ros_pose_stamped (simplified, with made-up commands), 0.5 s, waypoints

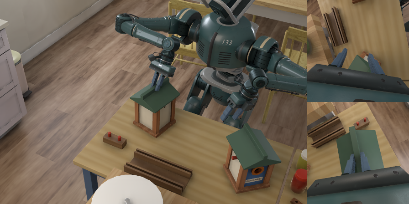R 421 -113 226, 50 -2 -87, -4 -100 0, 17. L 405 264 252, 28 -28 -92, -88 30 -37, 63. Base. Camera 1513 751 1304, -60 -48 -64, -63 77 1
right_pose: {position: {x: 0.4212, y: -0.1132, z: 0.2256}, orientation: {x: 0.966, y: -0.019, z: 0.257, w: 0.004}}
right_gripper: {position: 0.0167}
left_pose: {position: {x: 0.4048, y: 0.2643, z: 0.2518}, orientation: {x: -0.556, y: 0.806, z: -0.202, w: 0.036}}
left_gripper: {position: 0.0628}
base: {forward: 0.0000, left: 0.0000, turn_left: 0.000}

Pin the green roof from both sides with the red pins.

right_pose: {position: {x: 0.4205, y: -0.1127, z: 0.2247}, orientation: {x: 0.967, y: -0.019, z: 0.254, w: 0.004}}
right_gripper: {position: 0.0307}
left_pose: {position: {x: 0.4046, y: 0.2643, z: 0.2518}, orientation: {x: -0.556, y: 0.806, z: -0.202, w: 0.036}}
base: {forward: 0.0000, left: -0.0001, turn_left: 0.000}
